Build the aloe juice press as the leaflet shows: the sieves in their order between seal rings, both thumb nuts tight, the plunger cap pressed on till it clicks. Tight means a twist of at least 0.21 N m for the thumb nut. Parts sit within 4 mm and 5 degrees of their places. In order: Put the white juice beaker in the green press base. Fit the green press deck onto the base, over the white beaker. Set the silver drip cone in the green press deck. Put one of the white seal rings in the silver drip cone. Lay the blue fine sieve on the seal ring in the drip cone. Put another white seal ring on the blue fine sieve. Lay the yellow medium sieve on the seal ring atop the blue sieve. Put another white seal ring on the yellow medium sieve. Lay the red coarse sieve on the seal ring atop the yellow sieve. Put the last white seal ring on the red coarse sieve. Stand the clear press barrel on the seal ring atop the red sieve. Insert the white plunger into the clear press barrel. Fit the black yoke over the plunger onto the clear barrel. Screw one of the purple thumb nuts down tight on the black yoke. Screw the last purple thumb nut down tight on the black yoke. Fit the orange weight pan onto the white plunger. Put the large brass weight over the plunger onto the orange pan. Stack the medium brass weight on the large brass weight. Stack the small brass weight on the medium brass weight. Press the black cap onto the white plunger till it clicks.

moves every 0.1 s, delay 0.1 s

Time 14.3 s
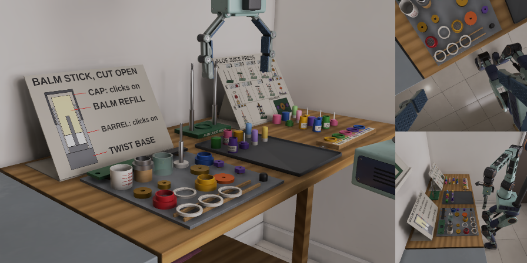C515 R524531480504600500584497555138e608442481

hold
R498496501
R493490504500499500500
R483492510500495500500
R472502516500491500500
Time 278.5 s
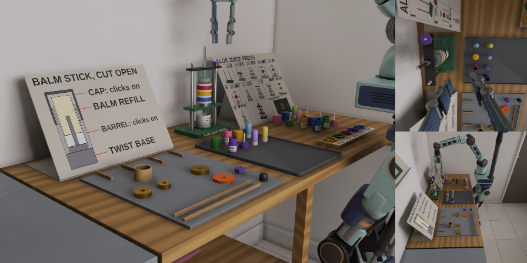C515 R525522638500600500591500459040e605439603

R503511470500482500500
R503512472500482499500
R502512471500482500500
R503512472500482500500
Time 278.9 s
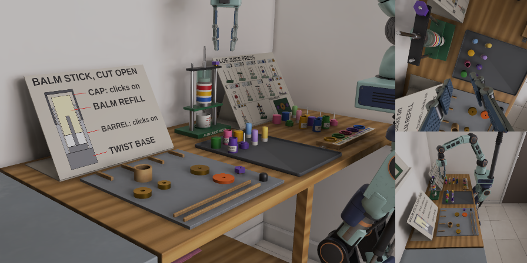C515 R527527625500600500599500486040e608436598

R503512473500482500500e502497490
R502513473499482500500
R502514473499483500500
R503514475500483500500
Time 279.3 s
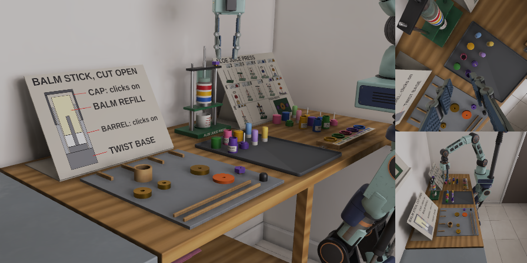C515 R528532613500600500599500514040e609435594

R503513474500482500500
R503514474500482500500
R503515475500482500500
R502516474500482500500
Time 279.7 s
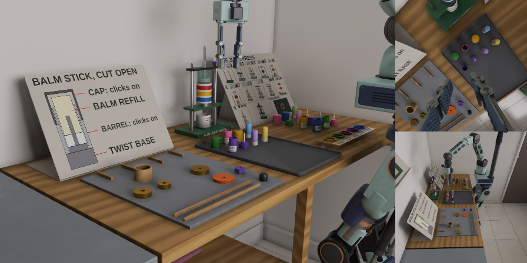C515 R529538601500600500592500540040e610434592

R503516475500482500500
R502516476500482500500
R503516475500482500500
R502517475500483500500
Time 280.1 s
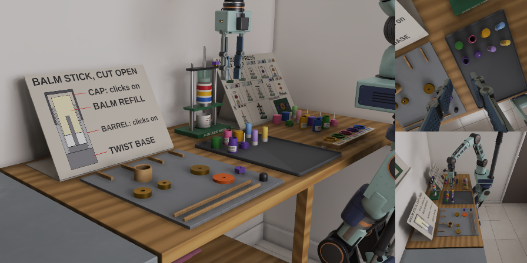C515 R530546590500600500577500564040e608435590

R503518474500482500500
R503519475500482500500
R502518475499482500500
R502519475499482500500
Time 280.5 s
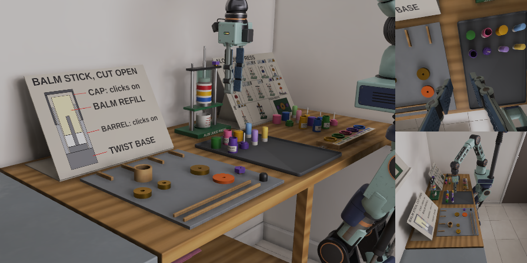C515 R531554579500600501556499583040e606437587

R502520475500482500500
R503521475500482500500
R503521474500482501500
R503522474500483501500
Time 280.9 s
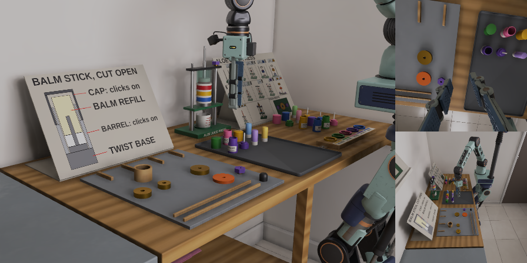C515 R532563568501600500531500595040e601441584

R503523475500483500500
R502525475499482500500
R502527474499482500500
R503530474500482500500
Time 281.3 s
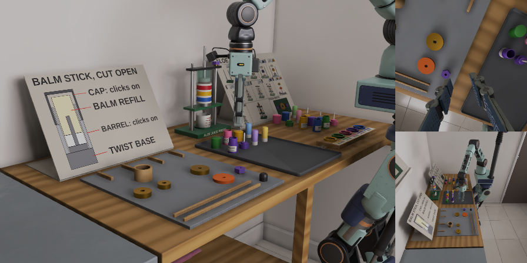C515 R533573556500600500504500600040e596446580

R502531475500483501500
R502532479500484501500
R501530484500486500500
R501523490499492500500
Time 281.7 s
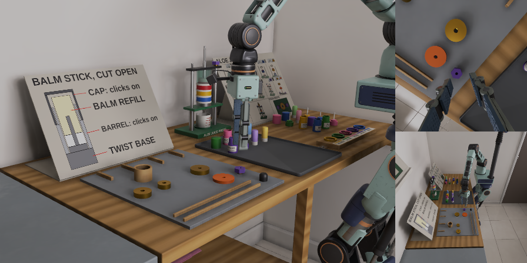C515 R534587546500600500478500597040e590455575

R500516496499497501500
R501508500
hold
R500500500500500500500
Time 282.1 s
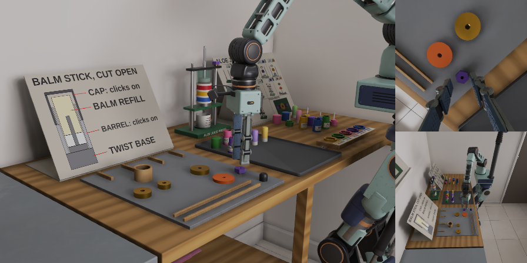C515 R535594543500600500470500595040e587460573

hold
R500501500
R500506501
R499511502
R499514502
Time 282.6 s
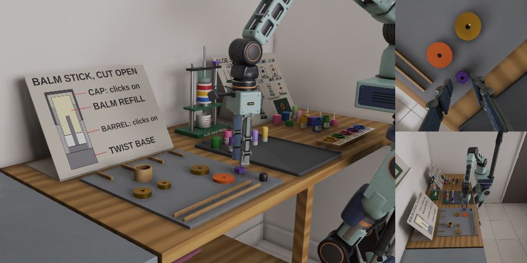C515 R535595543500600500470500595040e586460573

R499514501
R500512500
R500508500
hold
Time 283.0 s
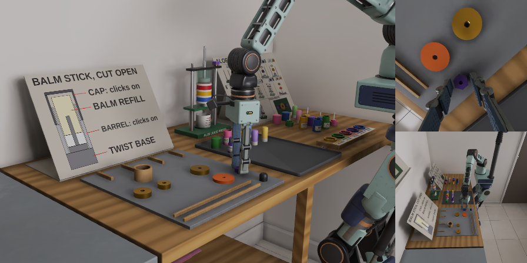C515 R534601544500600500470500595040e584464573

hold
R500500499500500500483
hold
hold
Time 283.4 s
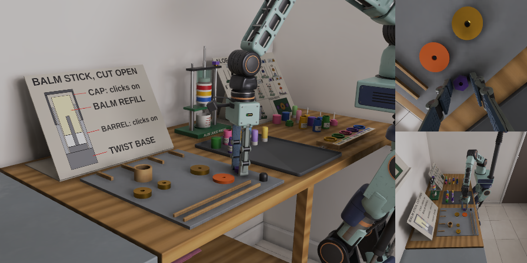C515 R534602544500600500470500595037e584465572

hold
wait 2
R500499500
R500492500
R500485500
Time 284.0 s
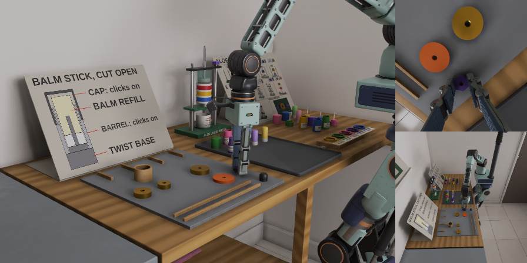C515 R534602544500600500470500595027e584465572

R501479501
R501478501
R500483500
R500489500
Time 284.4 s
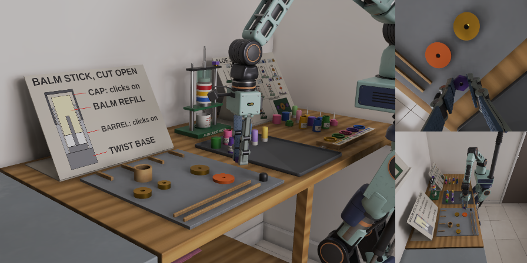C515 R534594544500600500470500595027e587459574

R499495500
hold
hold
R498489505500497500500
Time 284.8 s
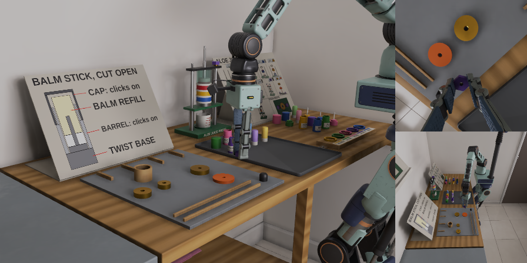C515 R534591544500600500470500595027e588458574

R496477512500494500500
R493469522500489500500
R490467531500484500500
R489469535500482500500
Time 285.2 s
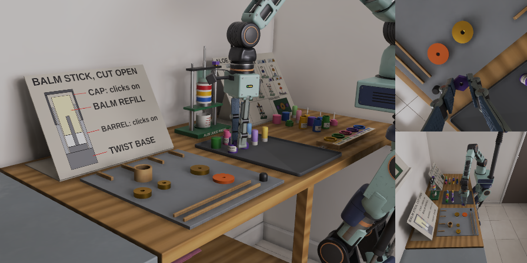C515 R533582549500600500461500592027e590453579

R489472535500482500500
R489475534501482499500
R489477534501481499500
R489479533500481500500
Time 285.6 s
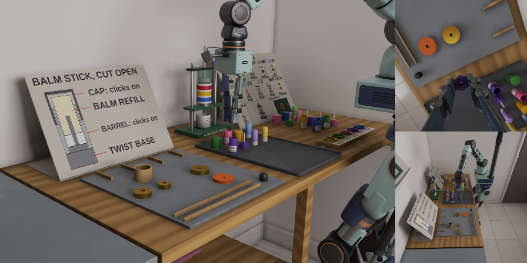C515 R528570564500600500437500578027e594448591

R489480532500482500500
R489480532500482500500
R489481532500482500500
R490482532501481500500
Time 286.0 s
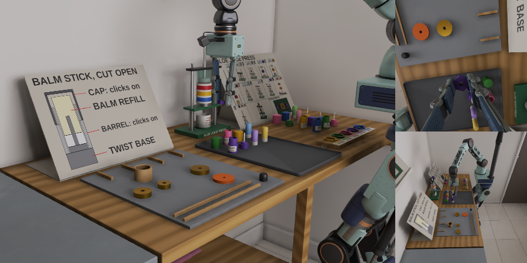C515 R523560578500600499417500556027e596446601

R490483531501481500500
R489484531500482500500
R489484532500482500500
R490484533500482500500
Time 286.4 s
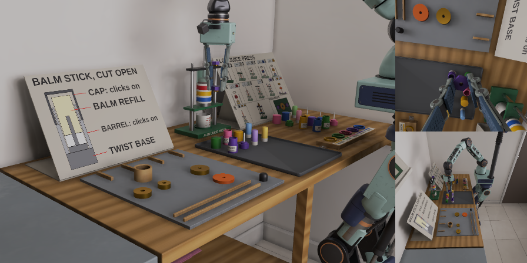C515 R518552592500600500405500531027e597447609

R490484532500481500500
R489484533501481500500
R489485534501482500500
R489485534500482500500
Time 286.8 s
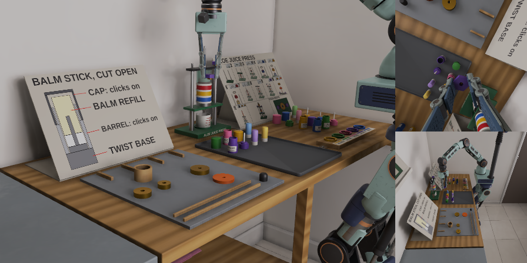C515 R513545607500600500400500502027e597450616

R489485535500481501500
R488485537500482501500
R488486538500482500500
R486487541501481500500
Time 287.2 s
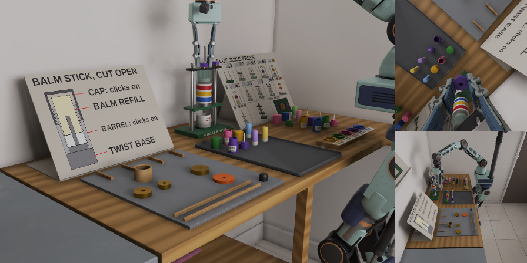C515 R509538623500600499403500475027e595454623

R485489542501482500500
R486494541500484500500
R487500538501486501500
R491507526501491501500
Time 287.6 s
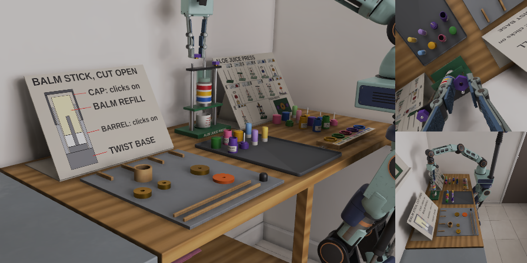C515 R502534641501600499414500449027e589467627

R496510512
R498507504501499500500
hold
hold
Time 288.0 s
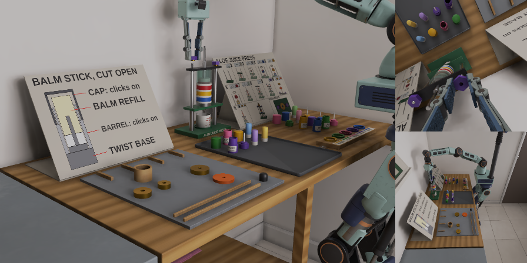C515 R500537649500600500418500442027e585474628

hold
R500505499
R499509498
R499509498
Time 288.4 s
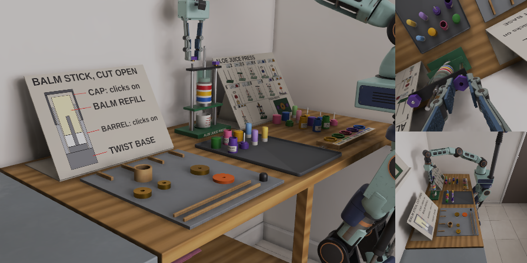C515 R500537648500600500418500442027e585474628

R500506499
R500505500
R500505500
R500506500
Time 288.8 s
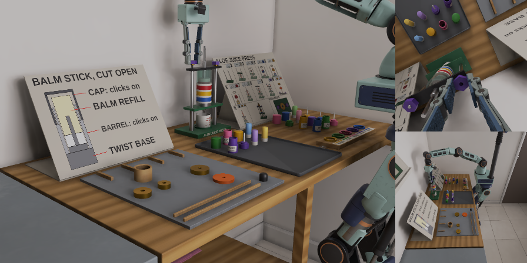C515 R500540648500600500418500442027e586474628

R500505500
hold
hold
R500502500500522500500
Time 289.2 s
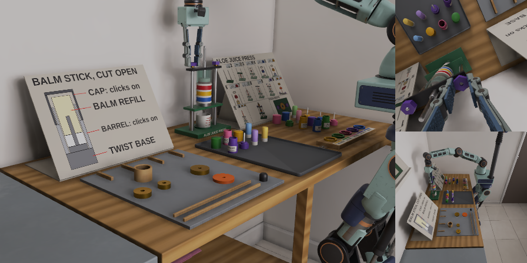C515 R500542648500600500418500442027e585474629

R499502499500545500500
R499501499500552500500
R499501500499553500500
R499501500499553500500
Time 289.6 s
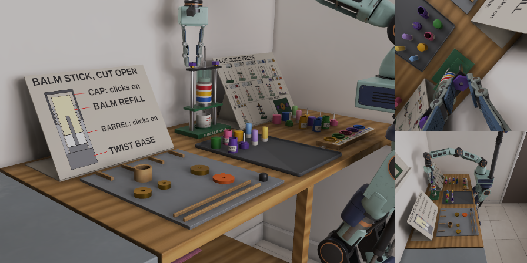C515 R500542648500600500400500491027e585473627

R499501500500553500500
R499501500500553500500
R499501500499553500500
R499501500499552500500
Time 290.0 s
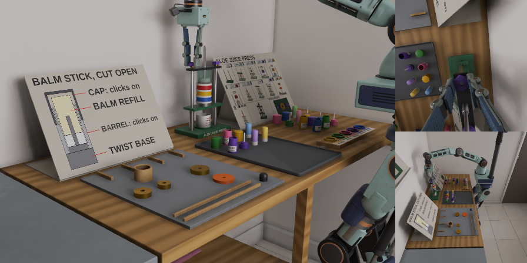C515 R499542648500600500425500566027e585473625

R499501500499553500500
R499501500499553500500
R499501500499553500500
R499501500499552500500
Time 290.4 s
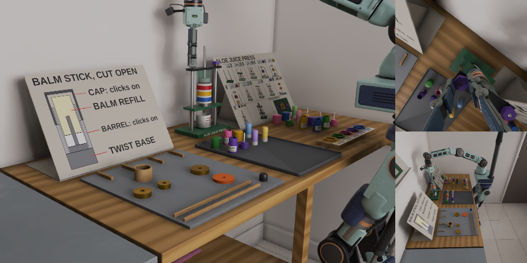C515 R499542648500600500497500600027e584472624

R499501500499552500500
R500501500499553500500
R500501500499553500500
R500501500499553500500
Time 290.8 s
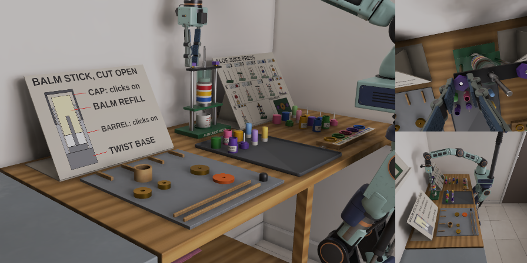C515 R499542648500600500569500572027e583472622

R500501500499552500500
R500501500499553500500e500500500
R500501500499553500500
R500501499499552500500
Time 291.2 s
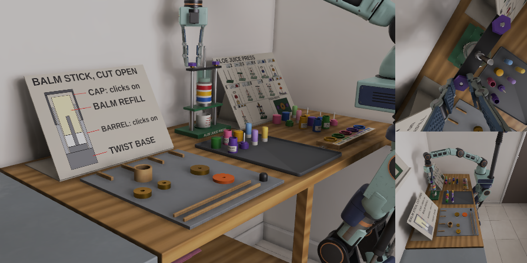C515 R500542649500600500600500499027e583472620

R500501499500553500500
R500501499500553500500
R500501499499552500500
R500500499499552500500
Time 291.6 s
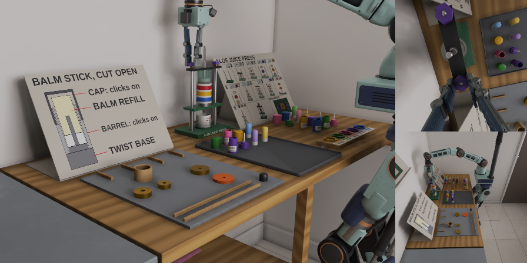C515 R500542649500600500569500428027e583471619

R500500499499548499500
R500500499499531499500
R500500499500510500500
hold
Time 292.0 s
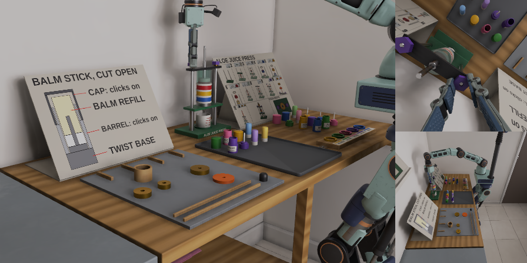C515 R500542648500600500510500401027e582471617

hold
R499500499500500500515
R499500499500500500512
R500500500
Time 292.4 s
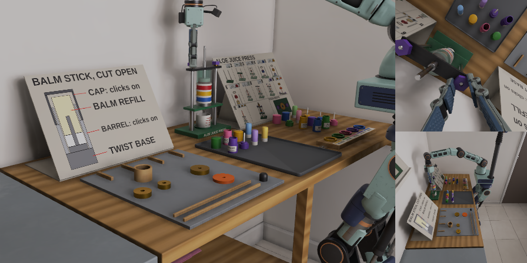C515 R500542648500600500509500400030e582471617

hold
R500500501500496500500
R500500500500478500500
R500500500500458500500
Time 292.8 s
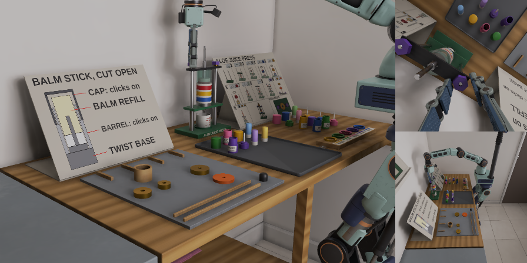C515 R500542648500600500511500401039e582471617

R500500501500448500500
R500500501500447500500
R500500500500448500500
R500500500500447500500
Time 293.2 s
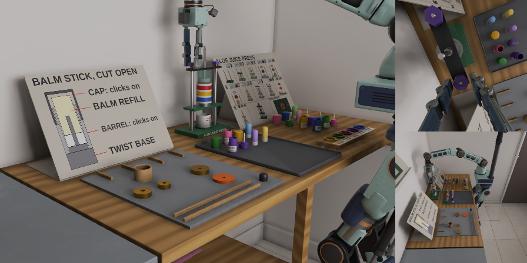C515 R500542648500600500574500432039e582472619

R500500500500447500500
R500500501500448501500
R500500500501448501500
R500500500501447500500
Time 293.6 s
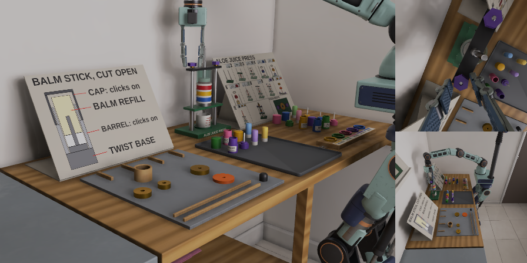C515 R500542648500600500600500506039e583472620

R500500500500447500500
R500500500500447500500
R501500500500448500500
R500500500500448500500
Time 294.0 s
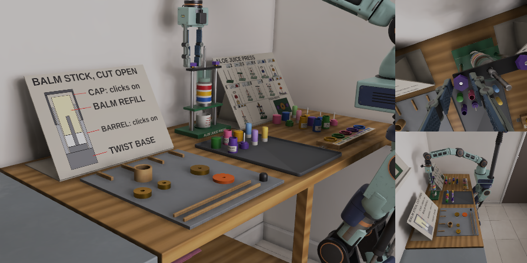C515 R500542648500600500564500577039e584472622

R500501500500448500500
R500500500501447500500
R500500500501447500500e502502507
R500500500500448500500
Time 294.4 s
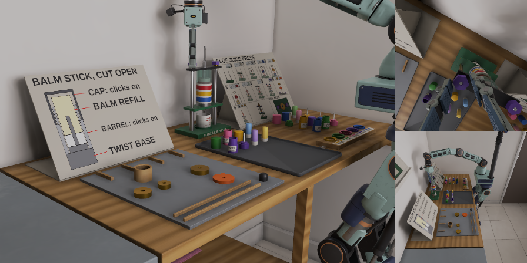C515 R500542648500600500490500599039e584472624

R500501501500448500500
R500500500500447500500
R500500500500447500500
R500500500500448501500
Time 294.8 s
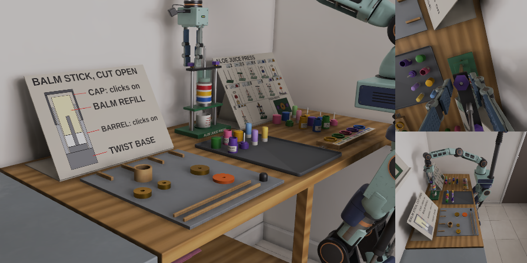C515 R500542648500600500421500561039e585474626

R500500500500448501500
R500499500501448500500
R500500500501448500500
R500501500500451500500
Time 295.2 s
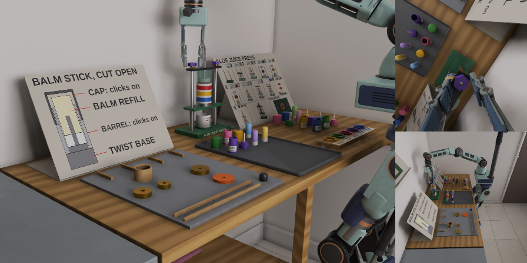C515 R500542648500600500401500486039e585474628

R500500500500470500500
R499500500500490500500
hold
R500500500500500500483
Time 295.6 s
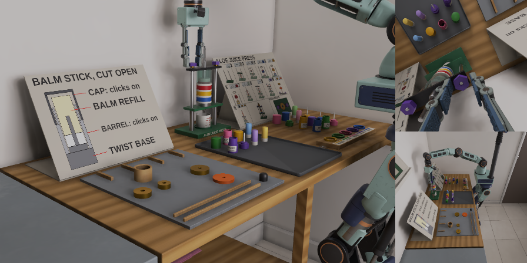C515 R500542648500600500418500442039e585475629

hold
hold
R500500500
R500500500500504500500
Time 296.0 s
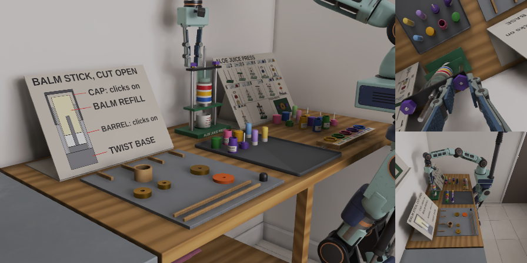C515 R500542648500600500419500442027e585475629

R500500500500523500500
R500500500500542500500
R500500500500551500500
R500500500500553500500
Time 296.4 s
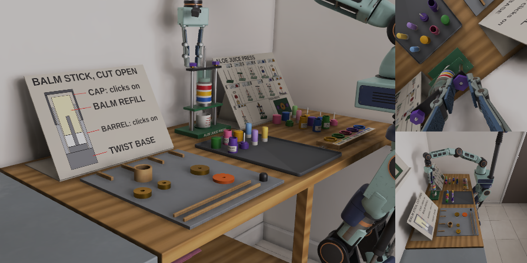C515 R500542648500600500404500472027e585474628

R500500500500552500500
R500500500500553500500
R500500500499553500500
R500500500499552500500
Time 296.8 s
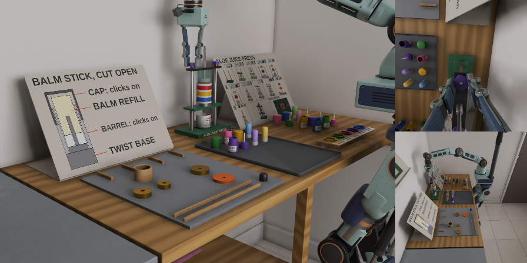C515 R500542648500600500414500550027e585473626

R500500500500552500500
R500500500500552500500
R500500500499553500500
R500500500499553500500
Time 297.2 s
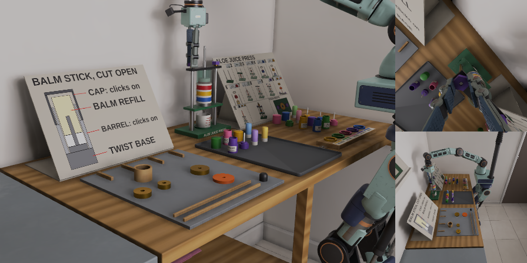C515 R500543648500600500475500597027e585472624

R500500500499553500500
R500500500499554500500e497501499
R500500500499553500500
R500500500499553500500
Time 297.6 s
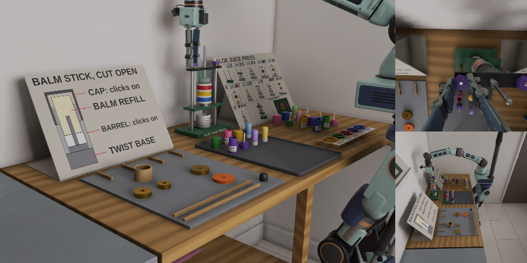C515 R500543648500600500554500584027e584472623

R500500500499553500500
R500500500499552500500
R500500500499553500500
R500500500499553500500
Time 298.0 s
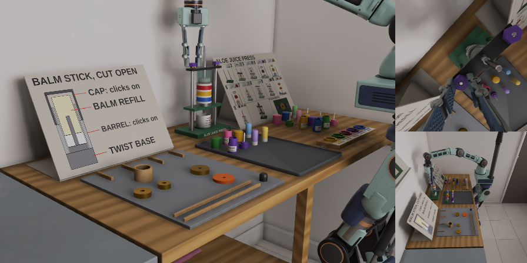C515 R500543648500600500598500520027e583471621

R500500500500553500500
R500500500500553500500
R500500500499552500500
R500500500499553499500
